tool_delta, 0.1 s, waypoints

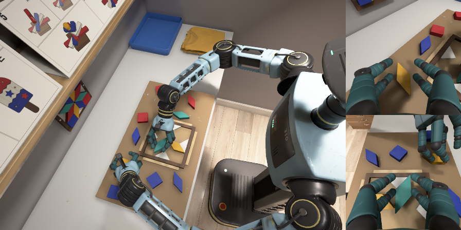R -87 808 321, -20 74 -64, -95 0 30, 29, tips 19 -23 131, 19 23 131, -19 24 131, -19 -23 131. L -226 819 262, -32 67 67, 90 0 44, 42, tips 19 29 131, 19 -29 131, -19 -29 131, -19 29 131. Base. Camera 1743, -3 87 50, 100 4 0

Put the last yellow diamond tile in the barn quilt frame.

R493500510500500500501t500500500i500500500m500493498r500506499 L491500509500500500499i500499500m500500500r500500499 B500500500
